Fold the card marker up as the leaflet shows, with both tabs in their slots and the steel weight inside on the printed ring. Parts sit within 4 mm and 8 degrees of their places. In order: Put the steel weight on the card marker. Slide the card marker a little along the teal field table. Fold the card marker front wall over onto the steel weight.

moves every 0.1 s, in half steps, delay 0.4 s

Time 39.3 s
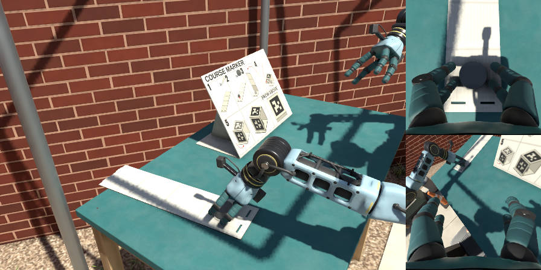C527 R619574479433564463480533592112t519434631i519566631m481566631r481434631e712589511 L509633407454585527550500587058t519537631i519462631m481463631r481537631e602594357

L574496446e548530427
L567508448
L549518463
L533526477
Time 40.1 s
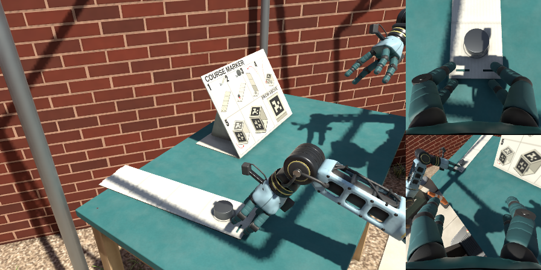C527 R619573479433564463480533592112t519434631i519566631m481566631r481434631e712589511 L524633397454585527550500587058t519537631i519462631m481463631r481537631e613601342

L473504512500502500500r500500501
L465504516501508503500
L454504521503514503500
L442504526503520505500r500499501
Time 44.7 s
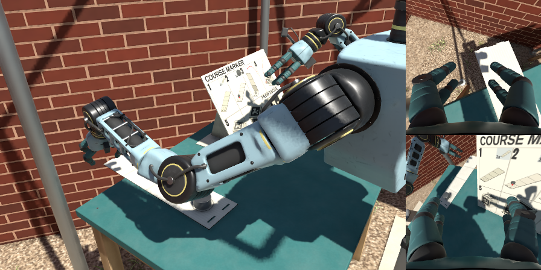C527 R549573487424564487511533594112t519434631i519566631m481566631r481434631e647589487 L416617457472582550587500549058t519537631i519462631m481463631r481537631e485587379

hold
hold
hold
hold
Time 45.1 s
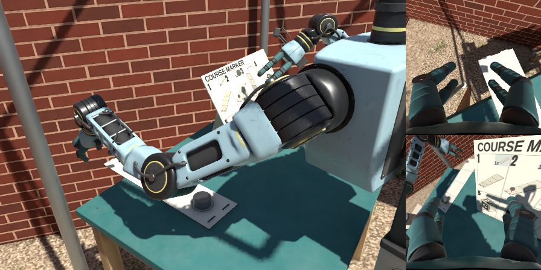C527 R546573488424564488513533593112t519434631i519566631m481566631r481434631e645589487 L412617460473582550588500548058t519537631i519462631m481463631r481537631e482587380

hold
hold
hold
hold
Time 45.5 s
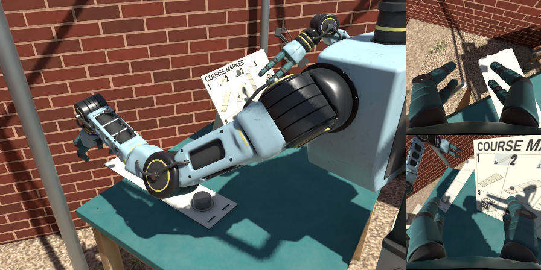C527 R546574488424564488513533593112t519434631i519566631m481566631r481434631e645589487 L412617460473582550588500548058t519537631i519462631m481463631r481537631e482586380

hold
L501496498497500501500
L497494495491502508500
L492488491481504519500
L484480484469508532500
L474468477456510545500e482474496
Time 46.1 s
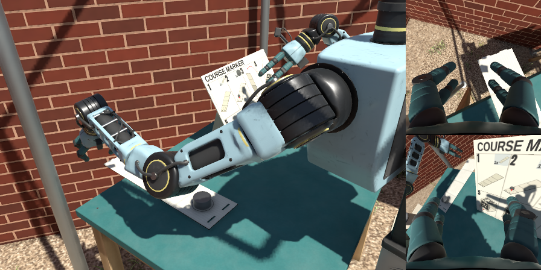C527 R546574488424564488513533593112t519434631i519566631m481566631r481434631e645589487 L412617460473582550588500548058t519537631i519462631m481463631r481537631e482586380

L464454468444512558500e477466495
L456438459433510571500e471460491
L450422451424510583500e472458489
L447402448418508594500e471454487
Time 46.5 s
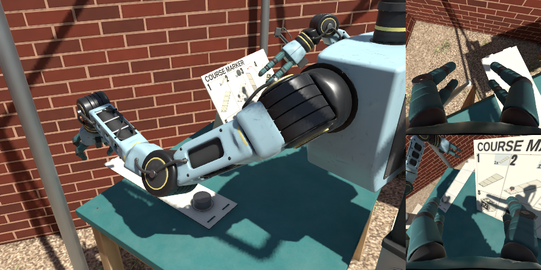C527 R546574488424564488513533593112t519434631i519566631m481566631r481434631e645589487 L411615458465584542588514545058t519537631i519462631m481463631r481537631e481585380

L450390459418512606500e472454483
L462404509426534615500e476458482
L486442571432566617500e485470483
L520488624434600609500e487478481
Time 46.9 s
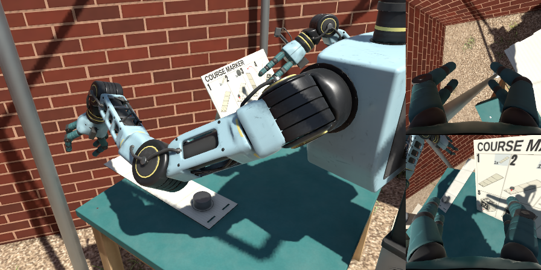C527 R546574488424564488513533593112t519434631i519566631m481566631r481434631e645589487 L403606451437576516577559526058t519537631i519462631m481462631r481537631e476578378

L545512644445620589500e484472472
L558520629457628562500e477458459
L560524595465626531500e474446448
L562540549463616505500e475440440
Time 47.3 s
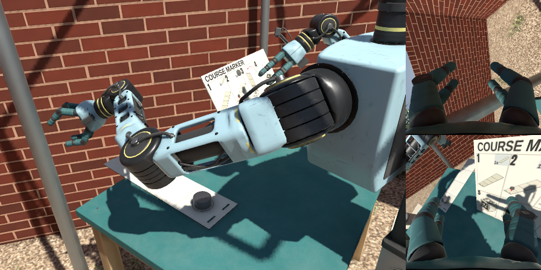C527 R546573488424564488513533593112t519434631i519566631m481566631r481434631e645589487 L396591453405531509529594484058t519537631i519462631m481462631r481537631e473573375

L564564503456604486500e477440440
L564586464450590474500e484444438
L558600428446574464500
L541594404456552448500
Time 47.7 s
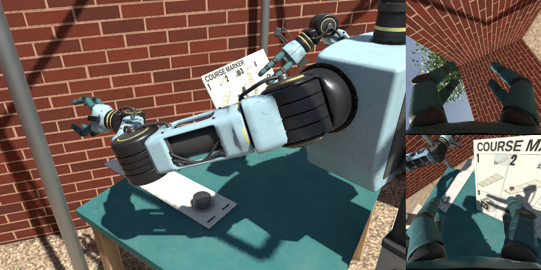C527 R546574488424564488513533593112t519434631i519566631m481566631r481434631e645589487 L404593475423507563476588460058t519537631i519462631m481462631r481537631e470566369

L514560404480522431500
L489520423503496423500
L476490449518482430500
L474478469522480444500
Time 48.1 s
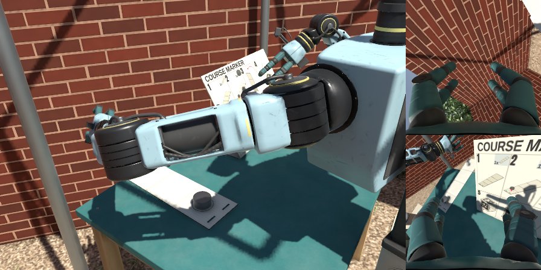C527 R546573488424564488513533593112t519434631i519566631m481566631r481434631e644589487 L414606471461534586466581452058t519537631i519462631m481462631r481537631e468558359

L481478481518484462500
hold
hold
hold
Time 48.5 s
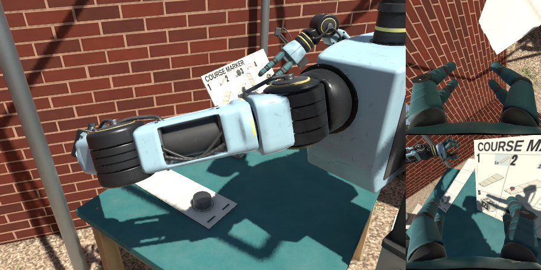C527 R546573488424564488513533593112t519434631i519566631m481566631r481434631e644589487 L413611459476545586497588453058t519537631i519462631m481462631r481537631e468558353

hold
L503498499
hold
R503502499 L503500499
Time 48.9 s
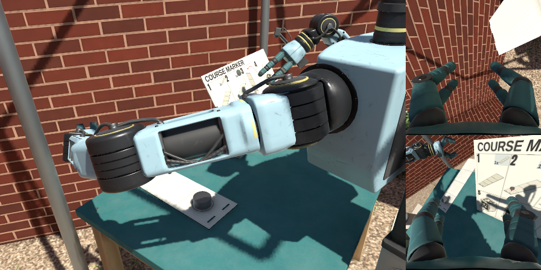C527 R546573488424564488513533593112t519434631i519566631m481566631r481434631e644589487 L411609457477543587511590459058t519537631i519462631m481462631r481537631e468558353

R503512499e500512500 L503510499e499512504
R503530499e500530500 L503528499e499528504
R503546499e498546499 L503546499e499546504
R502554501e498554499 L500552500e499554504
R502548501e497550501 L500548500e499550504
R503532499e497534501 L503530499
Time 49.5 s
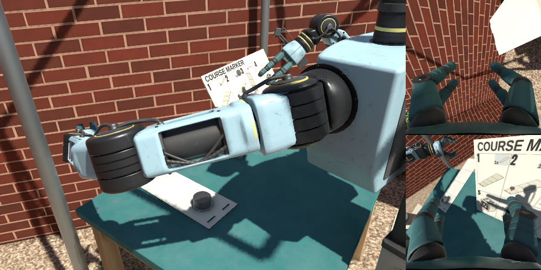C527 R546574488424564488513533593112t519434631i519566631m481566631r481434631e645591487 L411610457477543588511590459058t519537631i519462631m481462631r481537631e468560353

hold
hold
L503500499
hold
